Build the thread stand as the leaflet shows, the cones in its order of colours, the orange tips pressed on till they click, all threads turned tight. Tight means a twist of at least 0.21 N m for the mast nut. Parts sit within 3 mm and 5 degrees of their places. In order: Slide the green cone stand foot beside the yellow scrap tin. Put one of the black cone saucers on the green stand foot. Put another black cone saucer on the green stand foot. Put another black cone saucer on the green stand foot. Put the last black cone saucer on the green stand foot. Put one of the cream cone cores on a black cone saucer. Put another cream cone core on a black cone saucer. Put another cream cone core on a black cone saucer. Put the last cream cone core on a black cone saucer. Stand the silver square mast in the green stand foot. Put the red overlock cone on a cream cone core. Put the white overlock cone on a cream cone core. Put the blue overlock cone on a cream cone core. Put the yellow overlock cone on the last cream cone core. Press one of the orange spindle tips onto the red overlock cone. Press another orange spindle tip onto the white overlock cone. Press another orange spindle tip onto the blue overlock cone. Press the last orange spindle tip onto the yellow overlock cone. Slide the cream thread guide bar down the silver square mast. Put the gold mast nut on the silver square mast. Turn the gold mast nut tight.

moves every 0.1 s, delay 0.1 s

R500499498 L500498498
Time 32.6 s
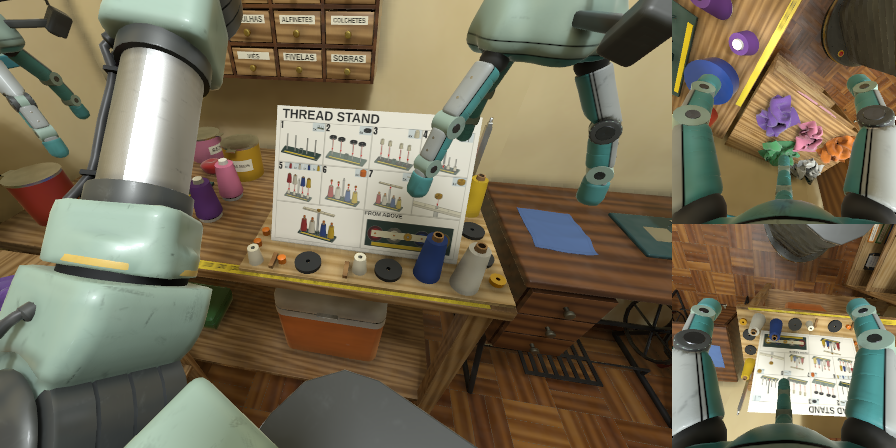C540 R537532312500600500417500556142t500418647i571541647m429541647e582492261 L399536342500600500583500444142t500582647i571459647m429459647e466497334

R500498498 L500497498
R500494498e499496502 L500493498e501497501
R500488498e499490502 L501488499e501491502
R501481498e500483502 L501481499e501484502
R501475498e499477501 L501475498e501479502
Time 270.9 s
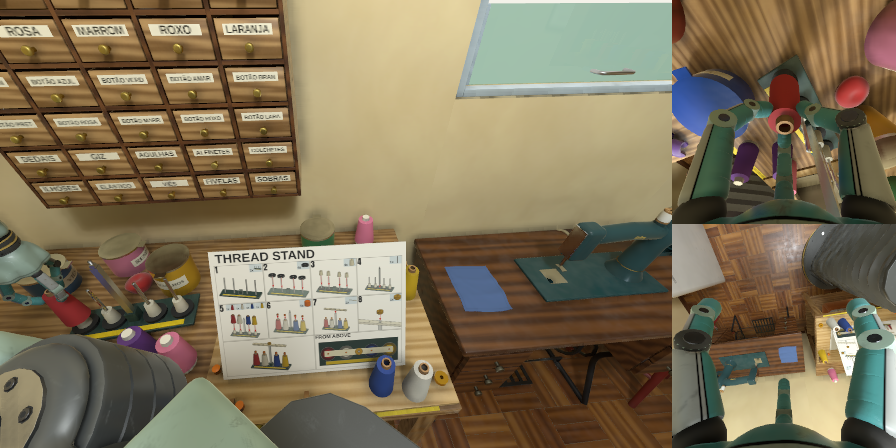C540 R615532247500600500417500556142t500418647i571541647m429541647e623505185 L335637349500600500482500598032t500524646i520489646m478488646e372567289

L501517498
L501509498
hold
hold
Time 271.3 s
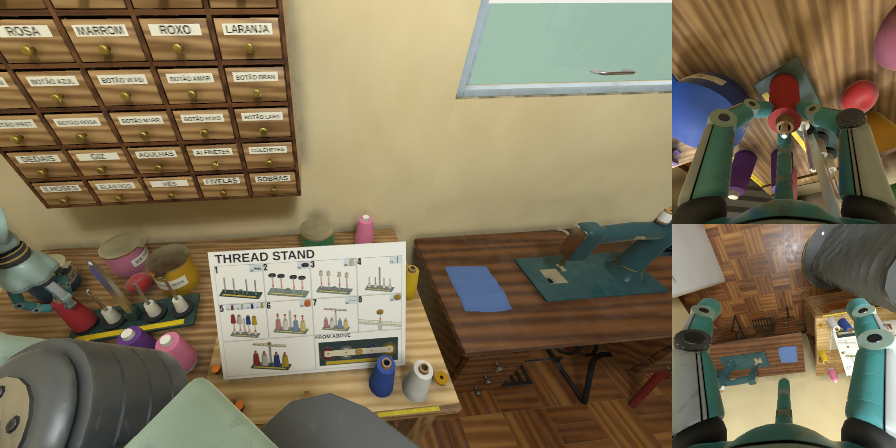C540 R615532247500600500417500556142t500418647i571541647m429541647e623505185 L336643349500600500482499598032t500524646i520489646m478488646e373571290

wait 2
Lt500493497i491505496m510505496
L500497499t500499500i499500500m501500500
Lt500501500i501499500m499499500
L500494499t500503500i502499500m498499500
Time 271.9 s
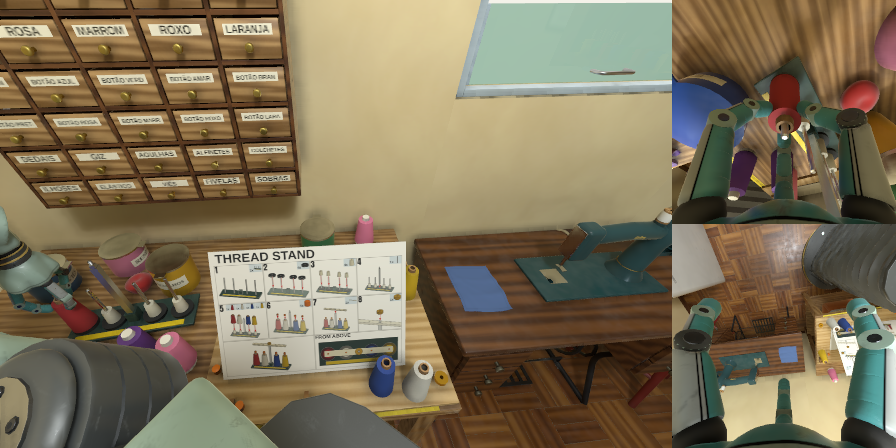C540 R615532247500600500417500556142t500418647i571541647m429541647e623505185 L335643349500600501482499598034t500525646i521488646m477487646e373571290

L500483498t500504500i503498500m497499500
L501469498t500507500i508496500m494497500
L501453498i507496500m495497500e495478493
L504441498e494472493
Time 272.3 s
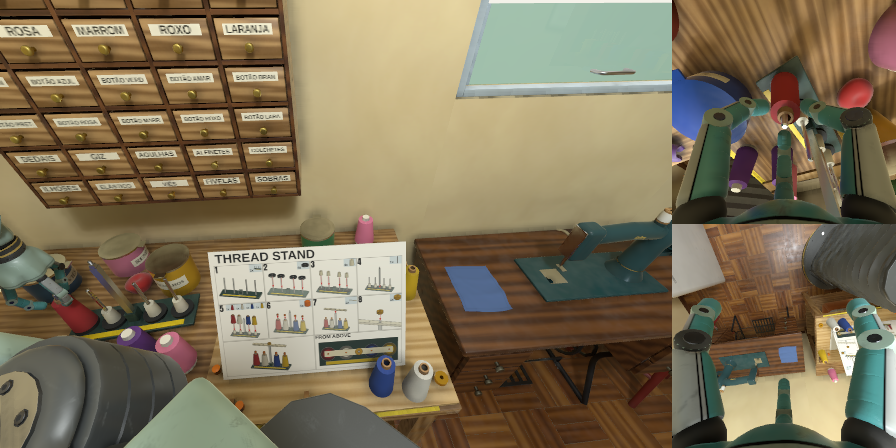C540 R615532247500600500417500556142t500418647i571541647m429541647e623505185 L335637348499600501482499598045t500531646i525485647m473485646e372569289

L511434498e494469490
L521433497i501499500e494469486
L535439496e494474482
L548448495500500499500e494481479
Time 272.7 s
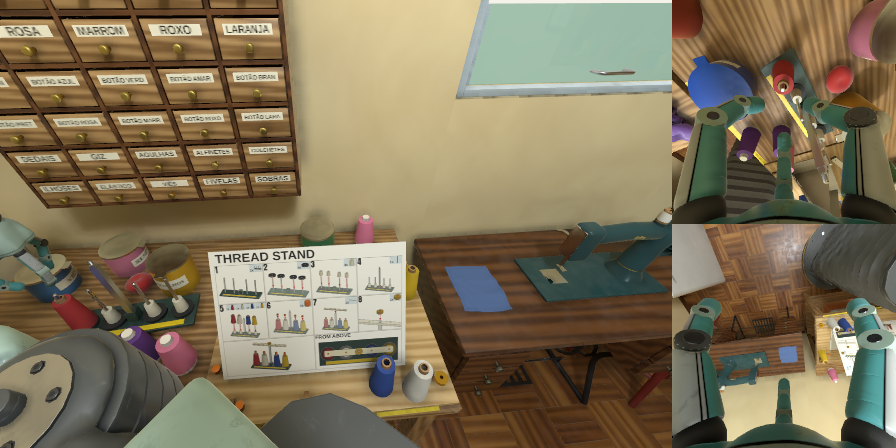C540 R615532247500600500417500556142t500418647i571541647m429541647e623505185 L339617348499600501482499598051t500533646i529483646m471483646e370559285

L559460493e496488479
L567471492500500498500e498494481
L571479492e497499486
L573484491e499503492
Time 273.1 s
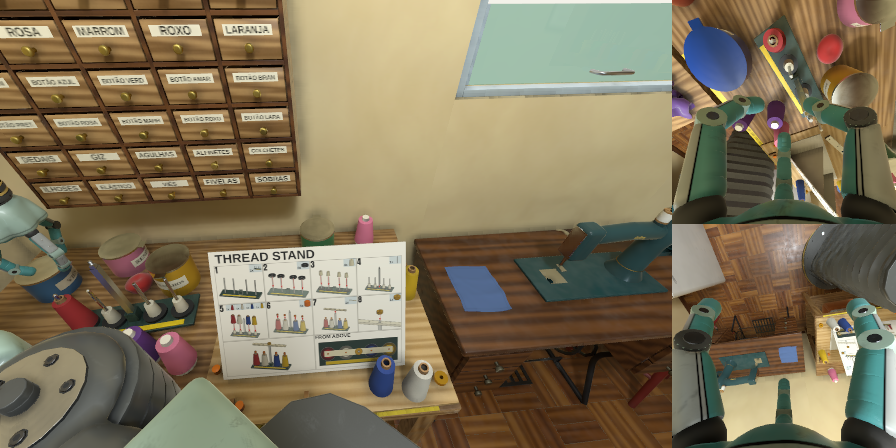C540 R615532247500600500417500556142t500418647i571541647m429541647e623505185 L358605347500600501482499598051t500533646i529483646m471483646e368555278

L573486492e500505498
L573486492501500498500e501507505
L573487492
L574487491
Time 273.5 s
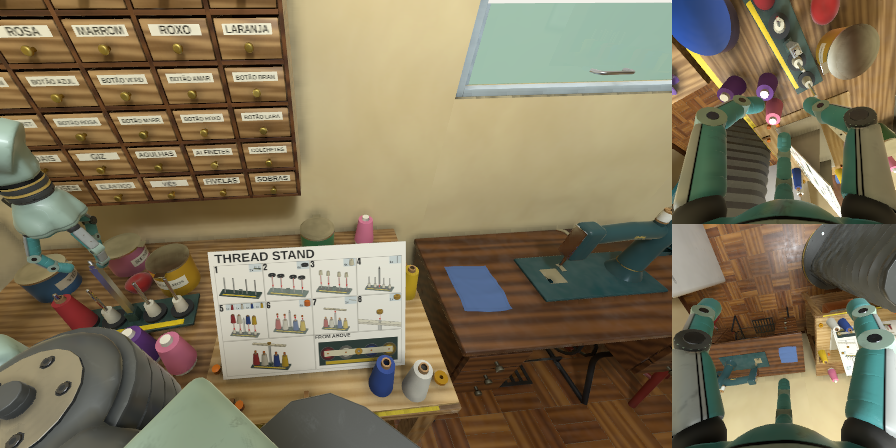C540 R615532247500600500417500556142t500418647i571541647m429541647e623505185 L382600345501600502482498598051t500533646i529483646m471483646e368555276

L574487491
L574486491500500498500e507506532
L573486492e508507537
L572486492501500498500e511506542
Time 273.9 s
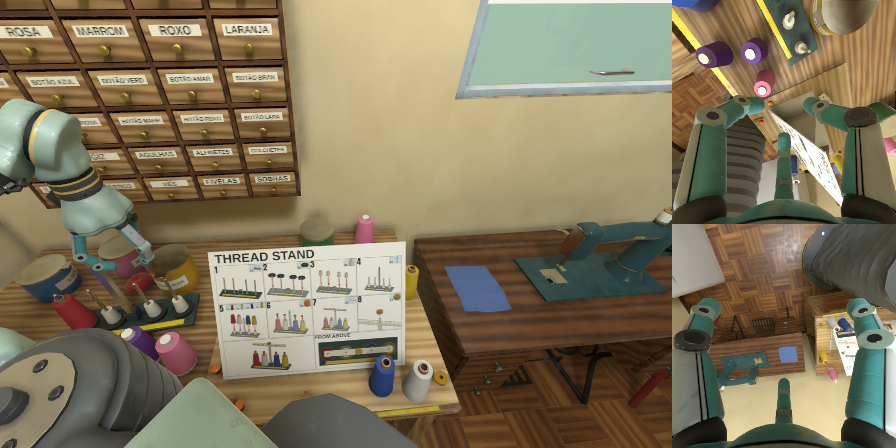C540 R615532247500600500417500556142t500418647i571541647m429541647e623505185 L406596343502600502482498598051t500533646i529483646m471483646e369557282

L572487491e515502548
L572487489e519499553
L572486487500500499500
L571486486
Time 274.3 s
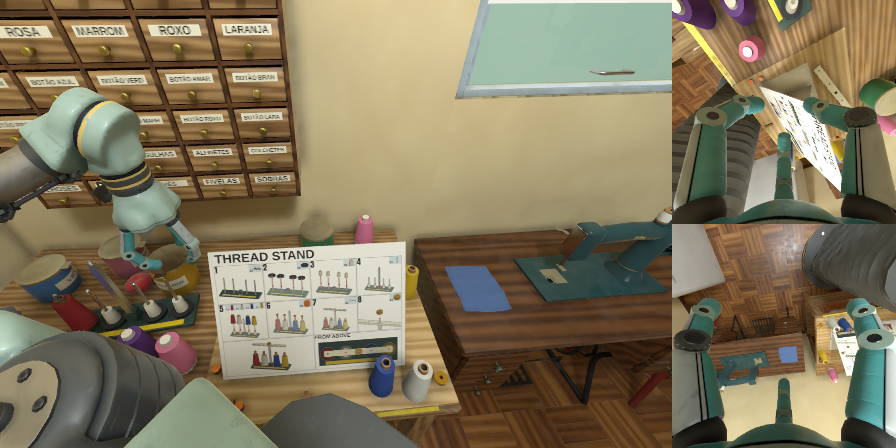C540 R615532247500600500417500556142t500418647i571541647m429541647e623505185 L429592340503600503482497598051t500533646i529483646m471483646e373558297

L571486485500500498500
L571486484
L570486482501500498500
L570486481
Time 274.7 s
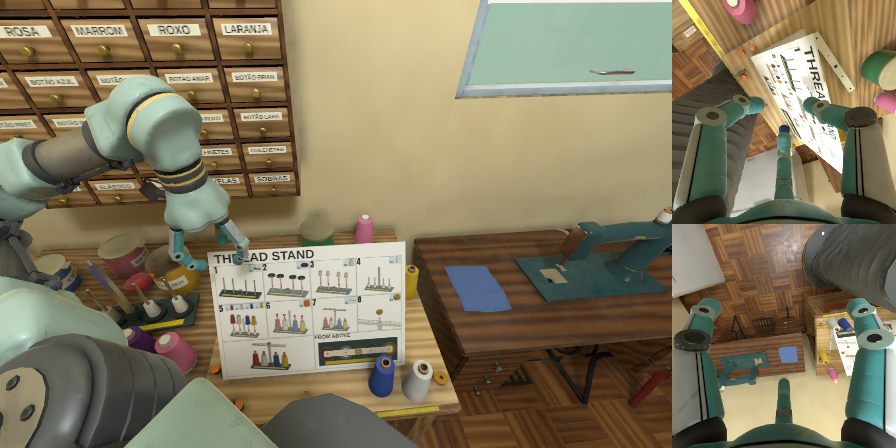C540 R615532247500600500417500556142t500418647i571541647m429541647e623505185 L453588336504600504482497598051t500533646i529483646m471483646e384553317

L570486480e561471557
L570487479500500498500e568472553
L570487479e575473548
L570487478500500498500
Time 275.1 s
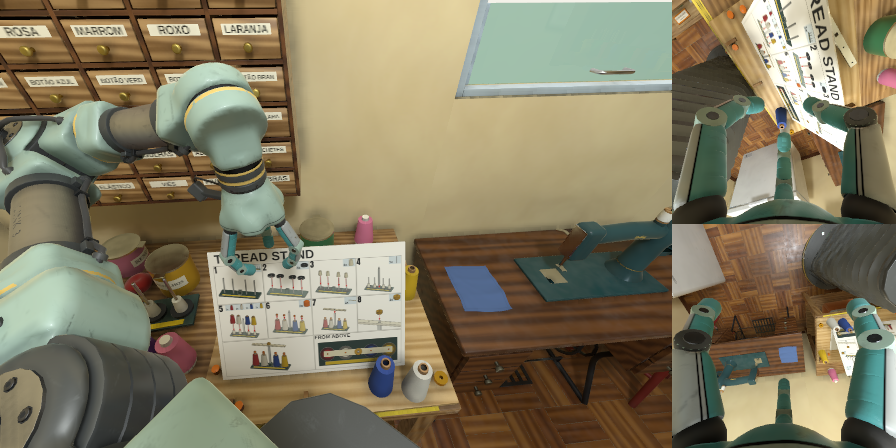C540 R614532247500600500417500556142t500418647i571541647m429541647e623505185 L475584330504600505482496598051t500533646i529483646m471483646e403544336

L570486478
L570486478500500498500
L570487478
L570487478501500498500
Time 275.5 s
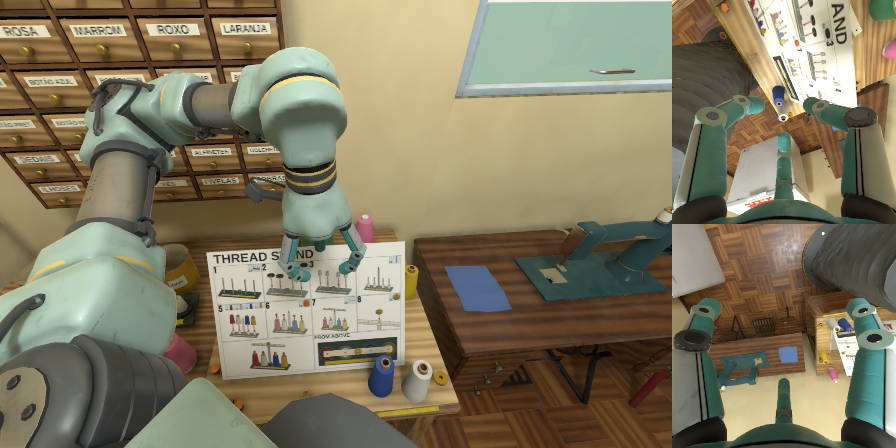C540 R614532247500600500417500556142t500418647i571541647m429541647e622505185 L498580323506600505482496598051t500533646i529483646m471483646e430536349

L569487478
L569488478
L569494479501500498500
L567504480
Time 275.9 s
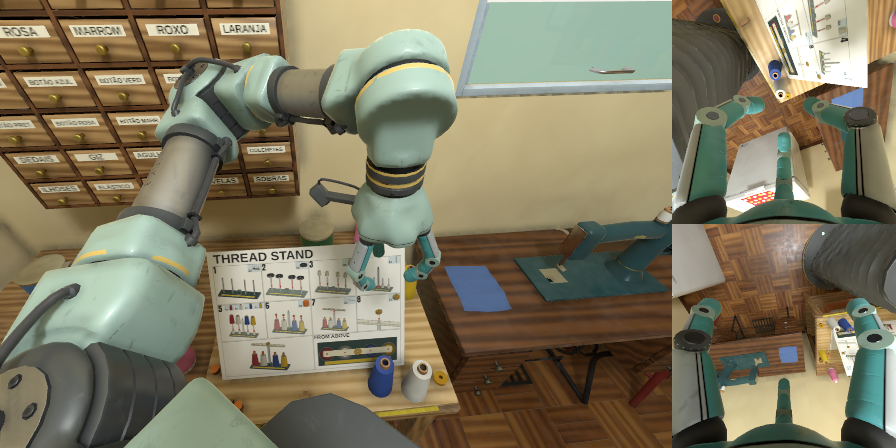C540 R614532247500600500417500556142t500418647i571541647m429541647e622505184 L521576317506600506482495598051t500533646i529483646m471483646e457531352

L558522482
L547540485
L531555490
L517565495
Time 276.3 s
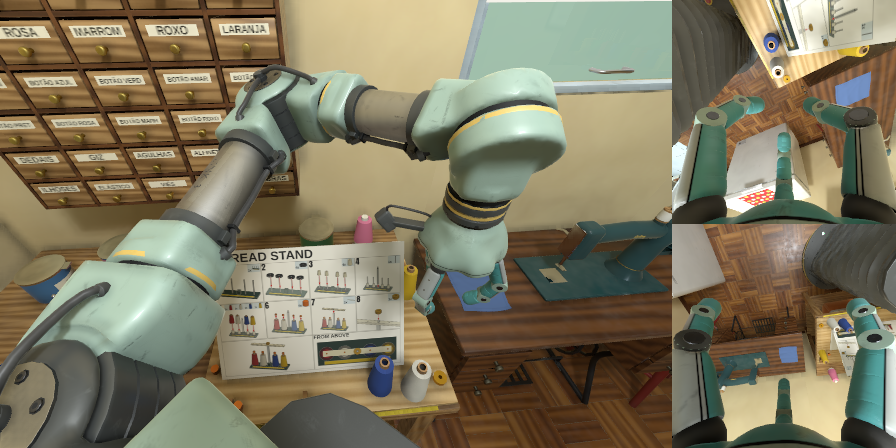C540 R614532247500600500417500556142t500418647i571541647m429541647e622505185 L541586311507600507482495598051t500533646i529483646m471483646e482536350

L506570498
L500572498
L498573498
L498572498
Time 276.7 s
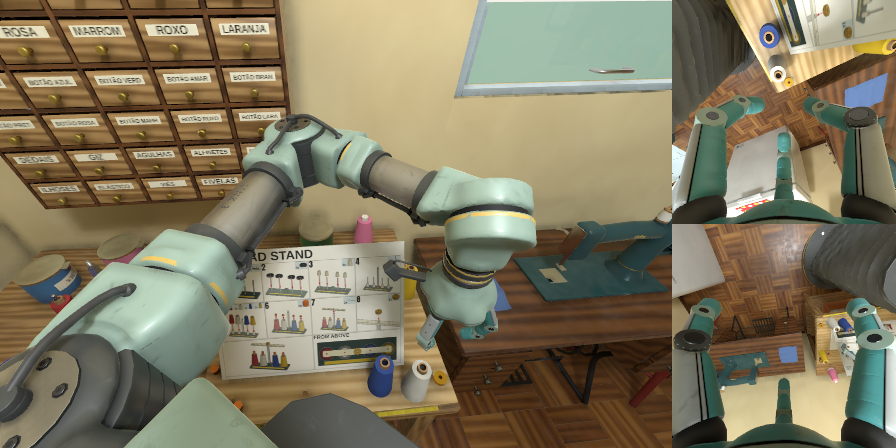C540 R614532247500600500417500556142t500418647i571541647m429541647e622505184 L543607311507600507482495598051t500533646i529483646m471483646e485548351

L499567499
L499560499
L498548500
L497536499
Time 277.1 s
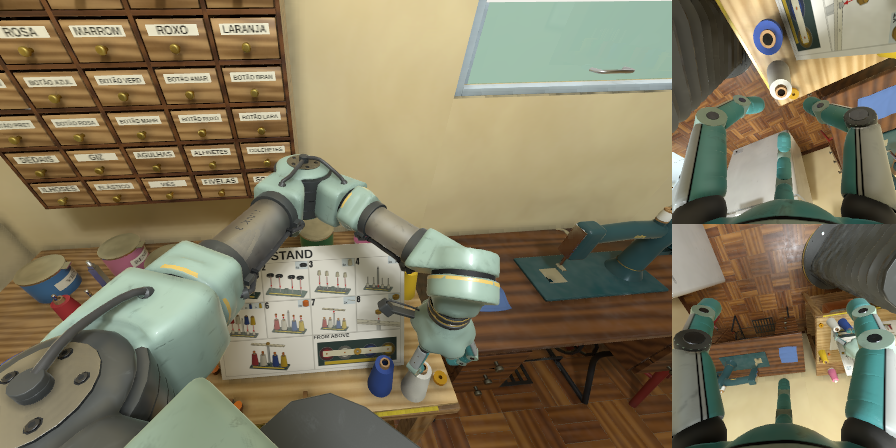C540 R614532247500600500417500556142t500418647i571541647m429541647e622505184 L544629310507600506482495598051t500533646i529483646m471483646e485564351

L498521500
L498510500
hold
hold
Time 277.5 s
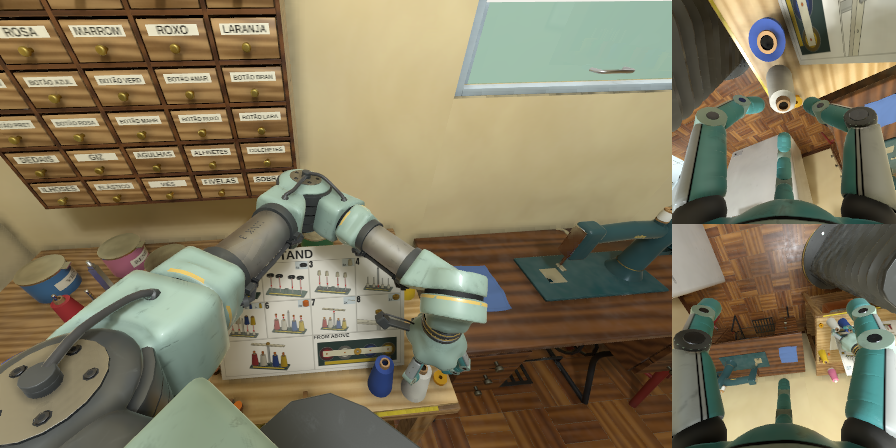C540 R614532247500600500417500556142t500418647i571541647m429541647e622505184 L543636311508599507482495598051t500533646i529483646m471483646e485570350

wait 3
L497499500
hold
L497499500
hold
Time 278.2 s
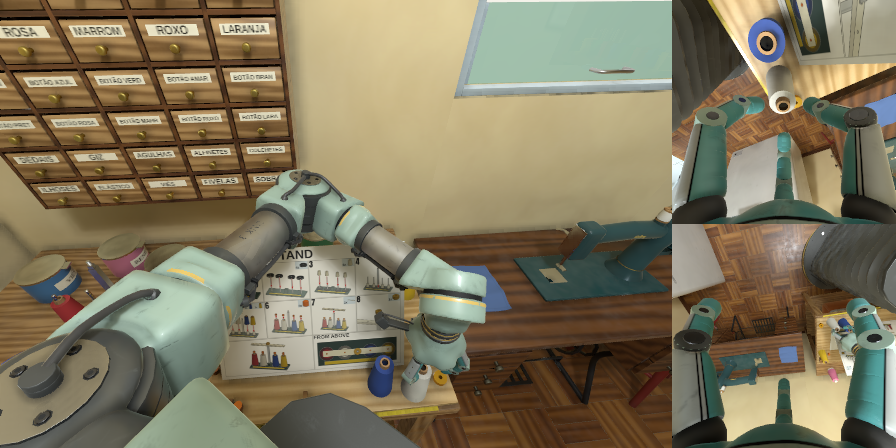C540 R614532247500600500417500556142t500418647i571541647m429541647e622505185 L543636311508599507482495598051t500533646i529483646m471483646e484570350

hold
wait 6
L499504500
L499509500500500499500
L499515500
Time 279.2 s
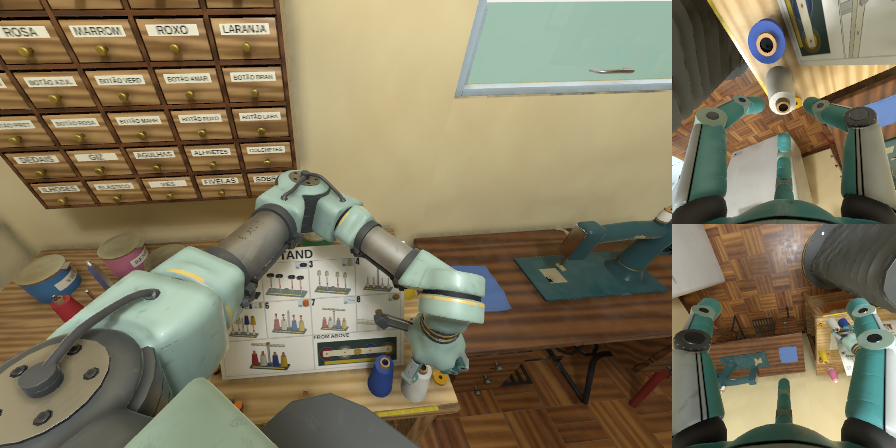C540 R614532247500600500417500556142t500418647i571541647m429541647e622505185 L543637311508599507482495598051t500533646i529483646m471483646e484571350

L498518500
L498518500
L498517500
L499514500
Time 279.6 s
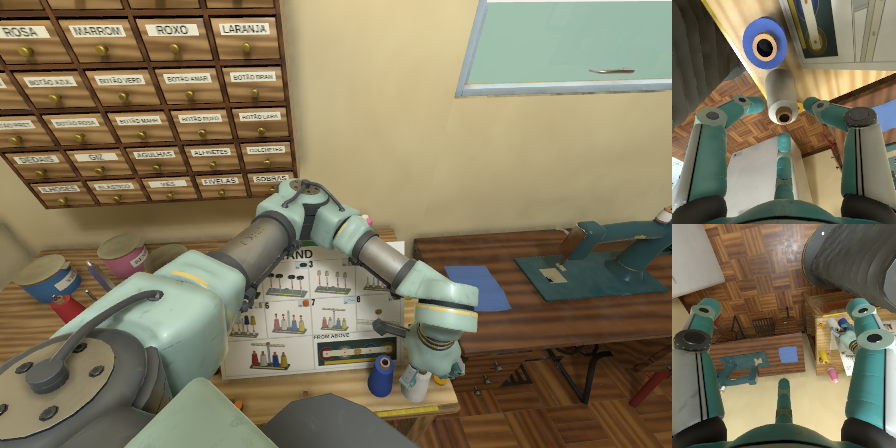C540 R614532247500600500417500556142t500418647i571541647m429541647e622505184 L543643311508599507482495598051t500533646i529483646m471483646e483575350

L499511500
L499507499
hold
hold
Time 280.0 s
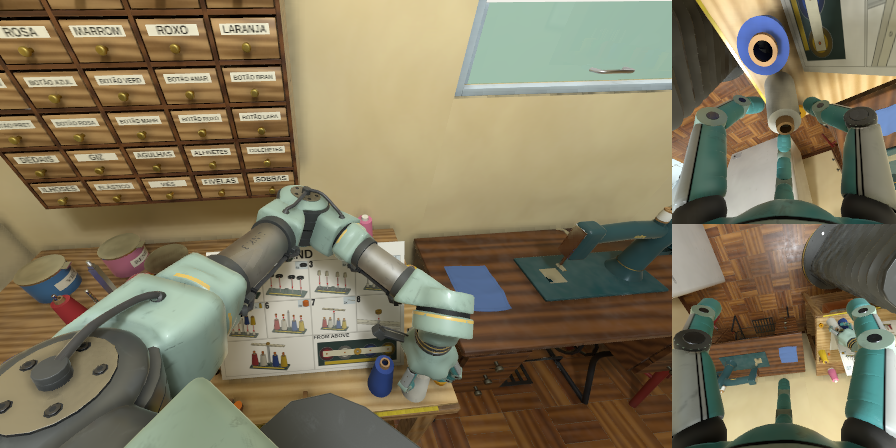C540 R614532247500600500417500556142t500418647i571541647m429541647e622505185 L543647311508599507482495598051t500533646i529483646m471483646e483578349

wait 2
Lt500496500i496502500m504502500
hold
Li496502500
Lt500496500i496503500m504502500
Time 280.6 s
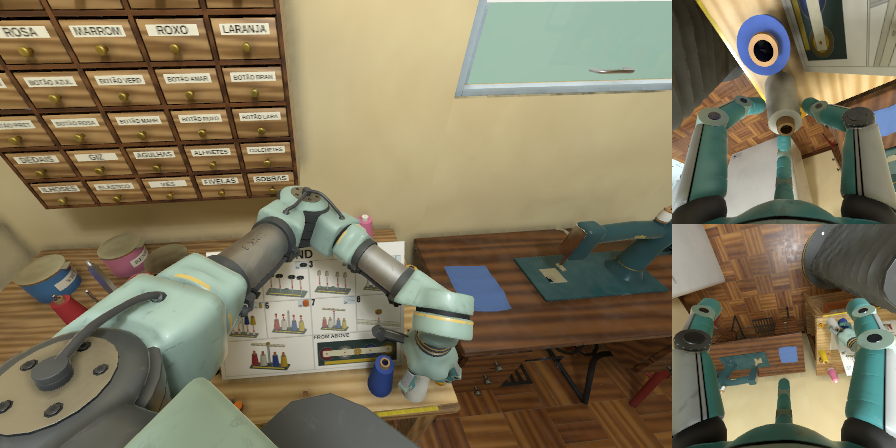C540 R614532247500600500417500556142t500418647i571541647m429541647e622505185 L543647311508599507482495598046t500531646i527484646m473485646e483578349

Lt500496500i496503500m504502500
Li496503500m504502500
Lt500496500i496502500m504502500
Lt500501500i499500500m501500500
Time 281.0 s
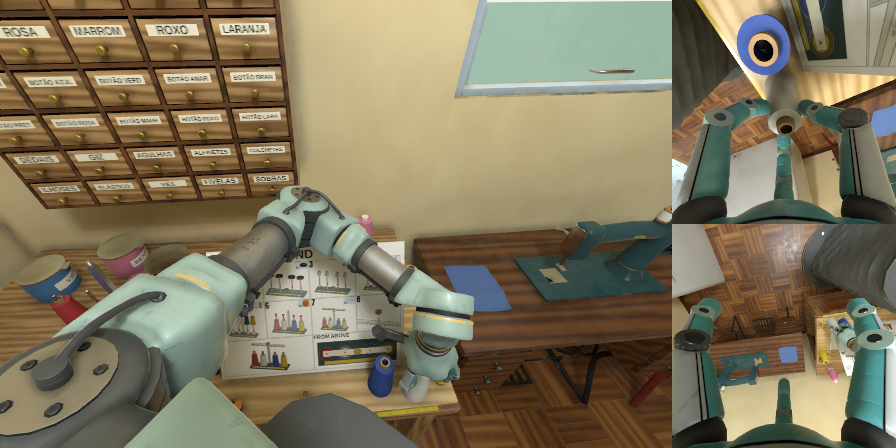C540 R614532247500600500417500556142t500418647i571541647m429541647e622505185 L543647311508599507482495598037t500526646i523487647m477487647e483578349

Lt500495498i492504497m507504497
Lt500489496i485508493m514509493
Lt500485494i481511490m519511490
hold
Li483510491
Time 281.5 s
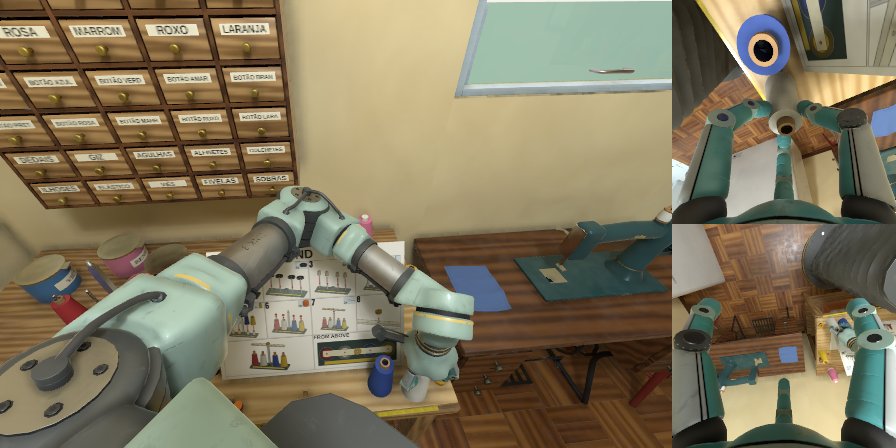C540 R614532247500600500417500556142t500418647i571541647m429541647e622505185 L543647311508599507482495598034t500525646i520488646m478488646e483578349

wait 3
L498485500
L498471500
L498453500
L498442499e504460506
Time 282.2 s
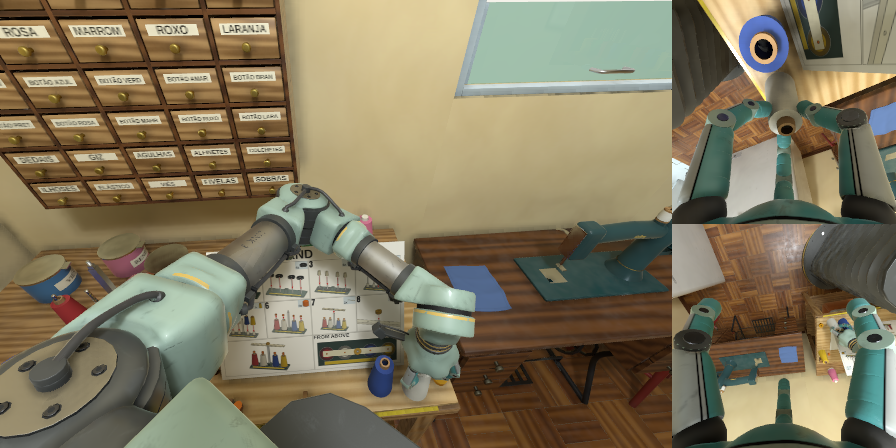C540 R614532247500600500417500556142t500418647i571541647m429541647e622505184 L543644311509599507482495598033t500525646i520488646m478487646e483576349

L499433499e504451506
L499429499e502450505
L498428499
L497427499
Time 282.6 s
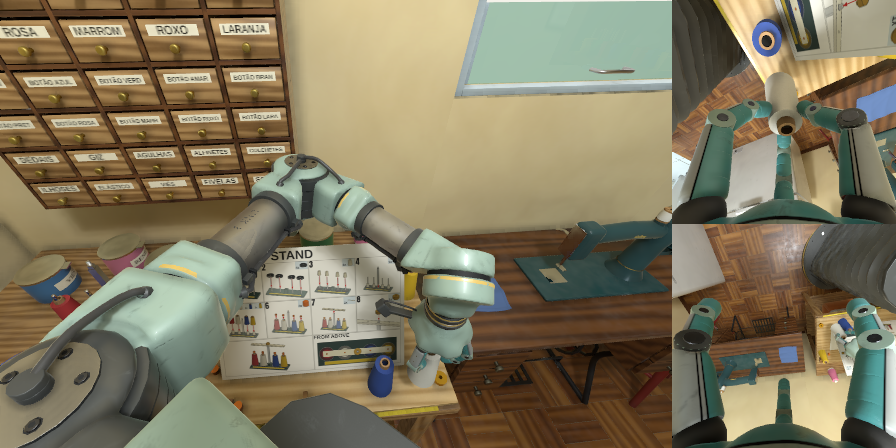C540 R614532247500600500417500556142t500418647i571541647m429541647e622505184 L543624311509599507482495598033t500525646i520488646m478487646e484562351

L495427500
L490428502
L480432506i484511491
L467439509m517511492
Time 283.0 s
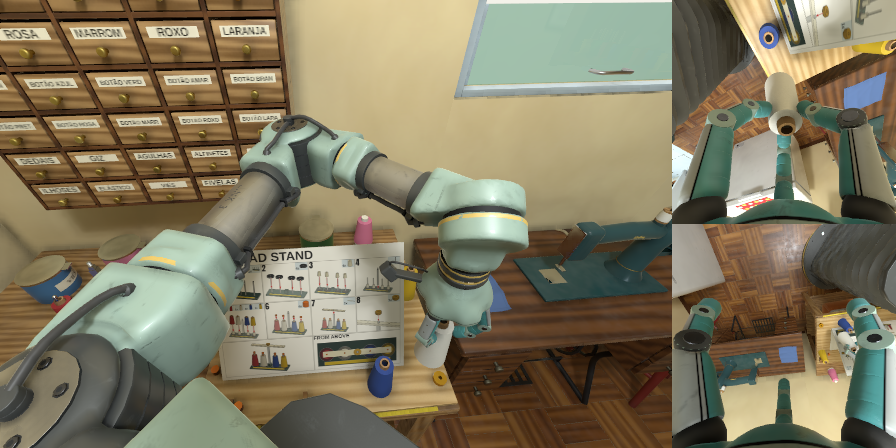C540 R614533247500600500417500556142t500418647i571541647m429541647e622506184 L542601311509599507482495598033t500525646i520488646m478487646e483546351

L453452514
L442466517
L435480520
L431489521
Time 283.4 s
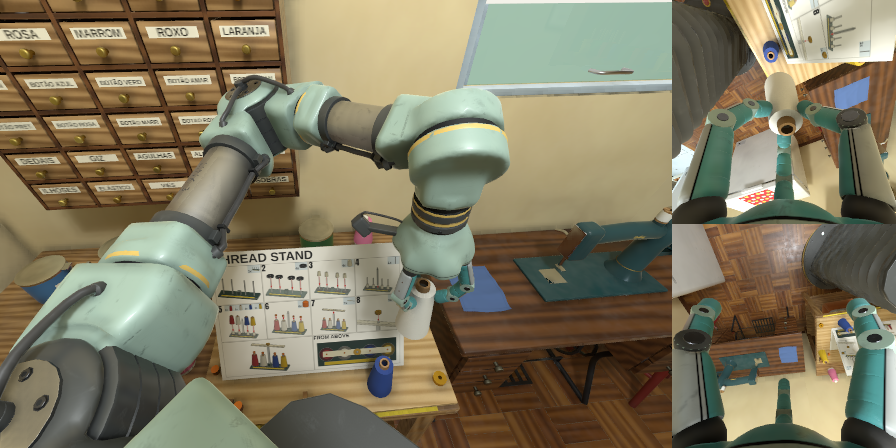C540 R614533247500600500417500556142t500418647i571541647m429541647e622506185 L530584315509599507482495598033t500525646i520489646m479488646e469535353

L430494522
L430496522
L430497521
L430497521
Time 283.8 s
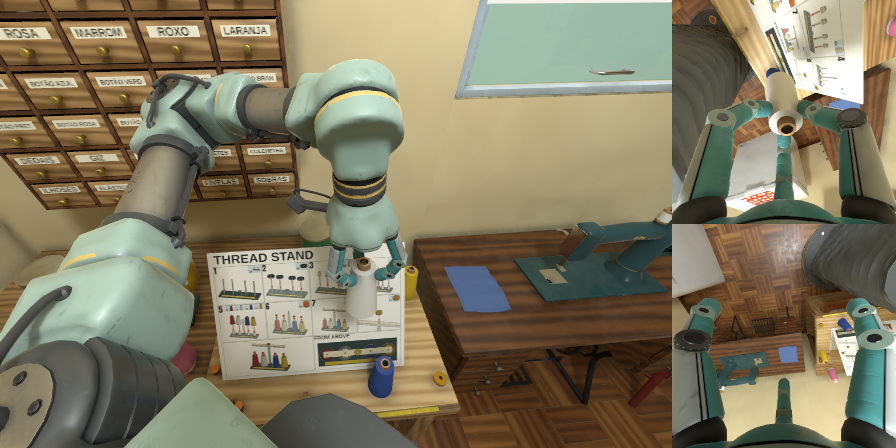C540 R614533247500600500417500556142t500418647i571541647m429541647e623506184 L508582322509599507482495598033t500525646i520489646m479488646e443536352

L430497520
L431497521
L431497520
L431497520
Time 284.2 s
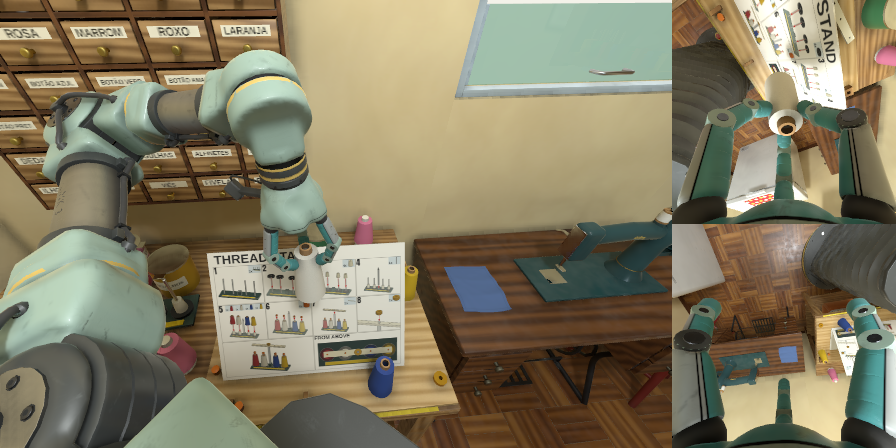C540 R614533247500600500417500556142t500418647i571541647m429541647e623506184 L486581330509599506482495598033t500525646i520489646m479488646e414540343

L430497519
L430497518
L430497517
L429497515
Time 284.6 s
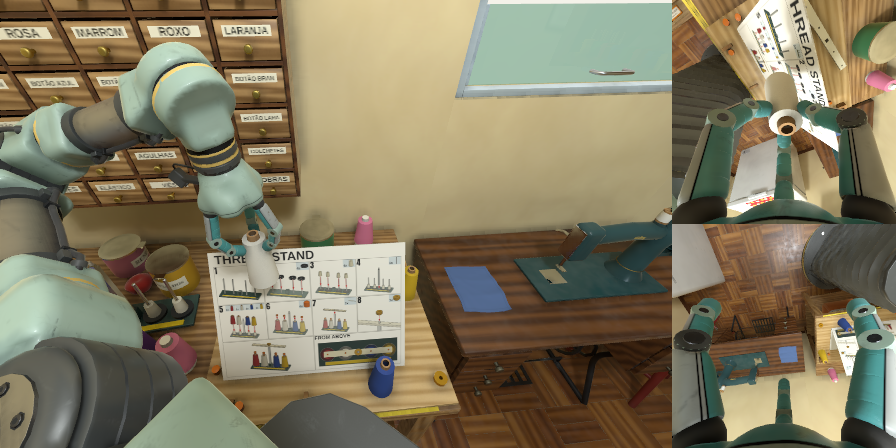C540 R614533247500600500417500556142t500418647i571541647m429541647e623506185 L463580337509599506482495598033t500525646i520489646m479488646e393547327

L429497514e467526454
L429497512e470520455
Re499500501 L429497511e473510452
Re499499500 L429496510e475496449
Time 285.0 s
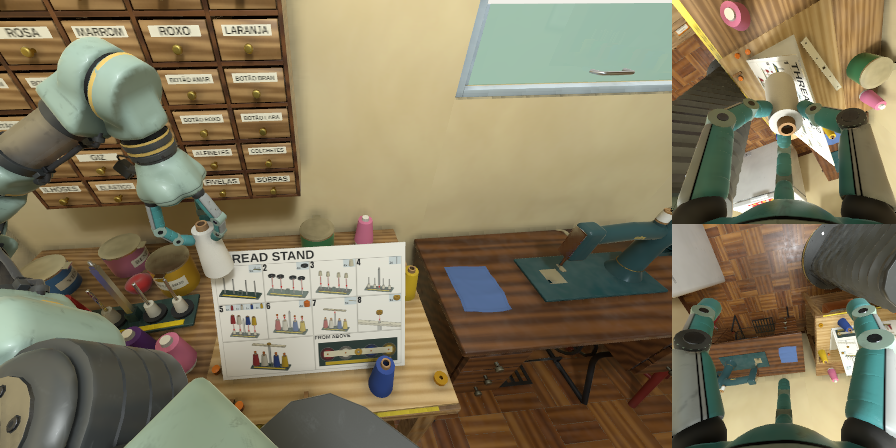C540 R615533247500600500417500556142t500418647i571541647m429541647e623505185 L440580342510599506482496598033t500525646i520489646m479488646e380556311

Re499498501 L428496508e477484447
L428495508e481477448
L428495507
L428495507
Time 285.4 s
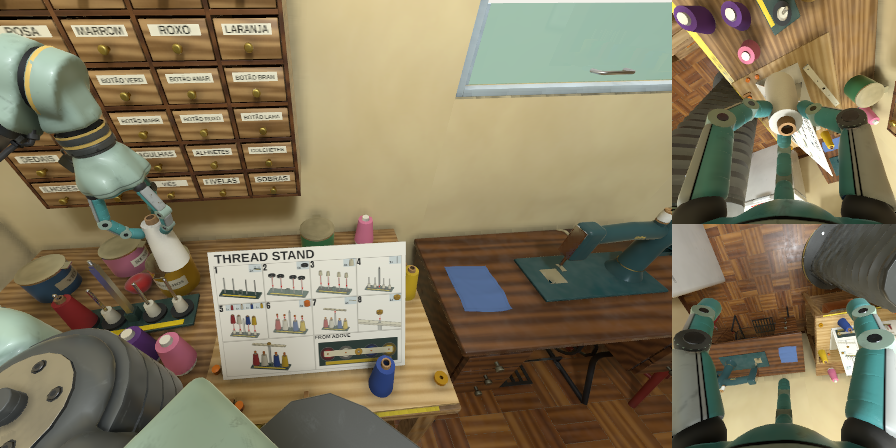C540 R615532247500600500417500556142t500418647i571541647m429541647e623505185 L417579345509599506482496598033t500525646i520489646m479488646e372553293

L428495507t500485494i485510492m516512492
L428496507
L428496507e498486483
L428497506e500486492
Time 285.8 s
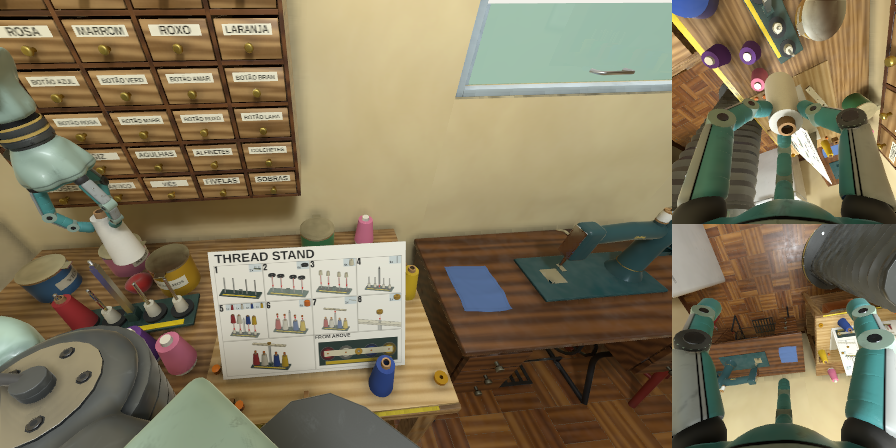C540 R615532247500600500417500556142t500418647i571541647m429541647e623505185 L393578348509599506482496598033t500525646i520489646m478488646e369546282

L428500506e501489498
L429506506
L435518505
L442532505
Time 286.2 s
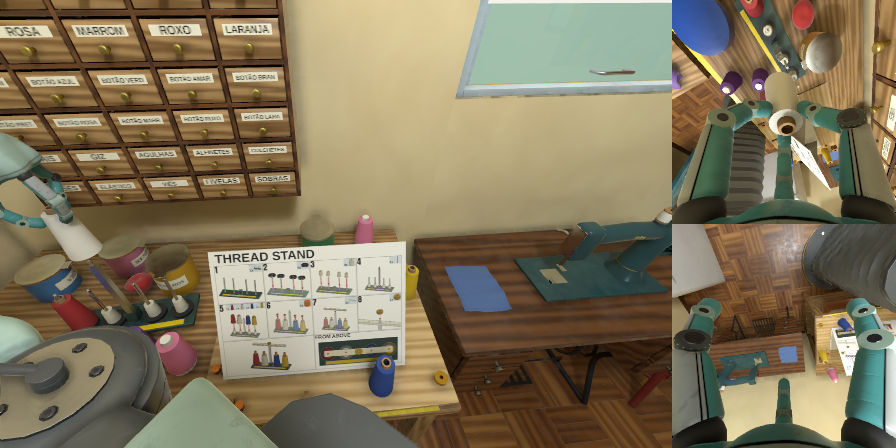C540 R615532247500600500417500556142t500418647i571541647m429541647e623505185 L370578351509599506482495598033t500525646i520489646m478488646e370542280

L457547504
L471557502e498531505
L485560501
L494556500
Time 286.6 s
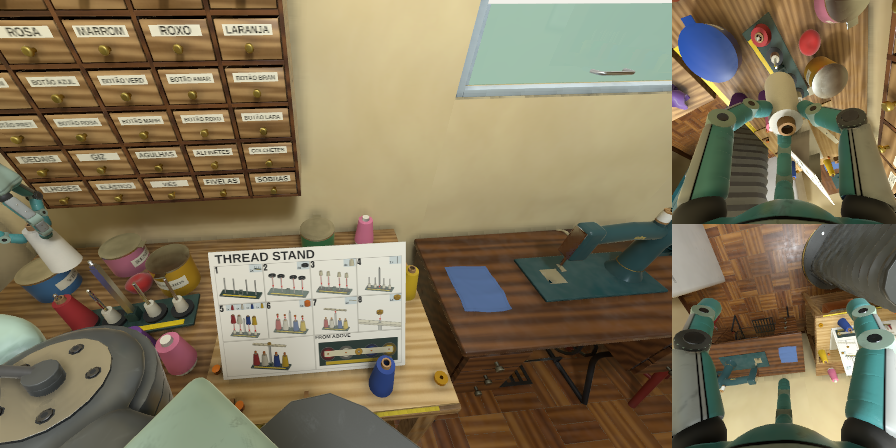C540 R615532247500600500417500556142t500418647i571541647m429541647e623505185 L354592352509599506482496598033t500525646i520489646m478488646e370547283

L499545499
L501534498
L501520498
hold
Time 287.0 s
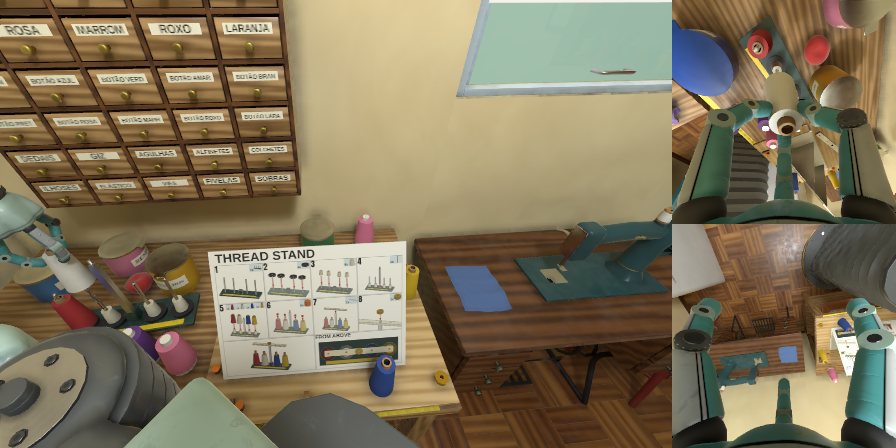C540 R615532247500600500417500556142t500418647i571541647m429541647e623505185 L352608352509599506482495598033t500525646i520489646m478488646e369555282

hold
hold
hold
hold
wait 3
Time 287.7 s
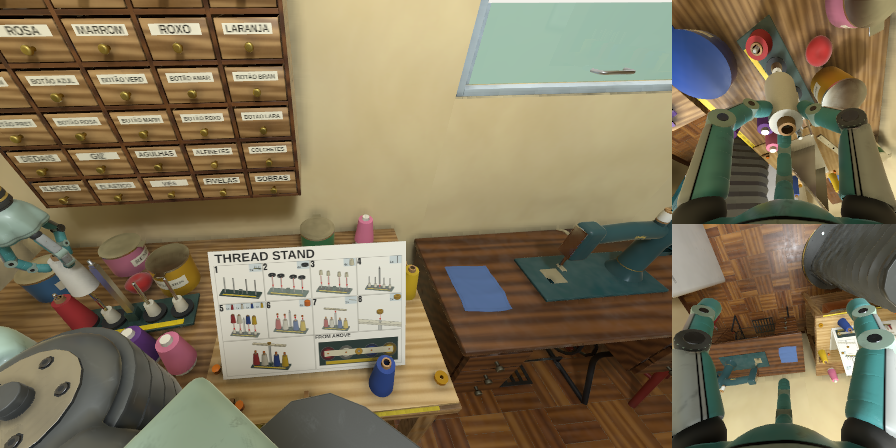C540 R615532247500600500417500556142t500418647i571541647m429541647e623505185 L352611353509599507482495598033t500525646i520489646m478488646e369556282

L502498498
hold
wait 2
L501506497501500500500i486511493
L501515496
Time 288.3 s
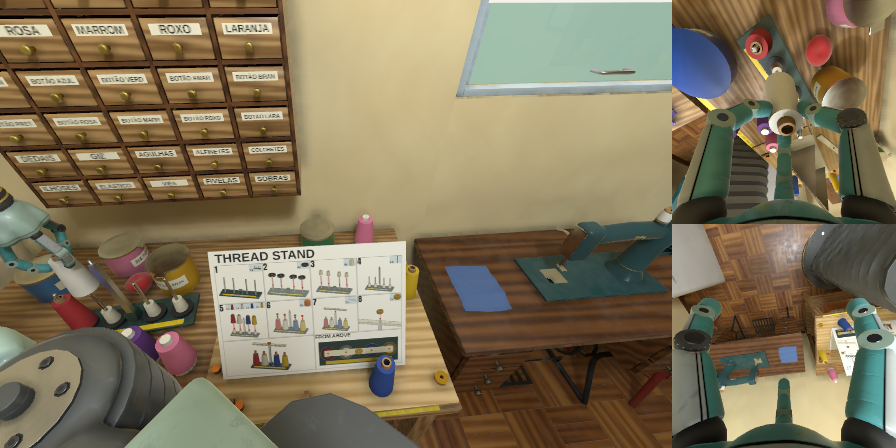C540 R615532247500600500417500556142t500418647i571541647m429541647e623505185 L353611352508599507482495598033t500525646i520489646m478488646e369556282

L501526496501500501500e500518496
L501533497501500501500e501522496
L501539498e502525498
L501543498
